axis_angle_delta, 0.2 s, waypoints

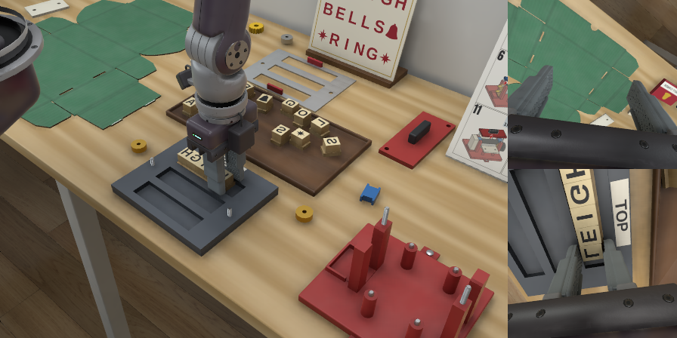R 302 -330 831, 1 0 -100, 91 -41 1, 30. L 458 198 1052, 0 0 -100, 0 100 0, 94. Base. Camera -277 -563 1396, 71 23 -66, 30 -95 -1

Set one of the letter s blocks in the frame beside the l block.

right position: 0.0 0.0 0.3; rotation: -0.25 -0.97 0.05 1.0
left position: 0.0 0.0 0.0; rotation: -0.54 -0.84 -0.01 0.1
base: 0.0 0.0 0.0
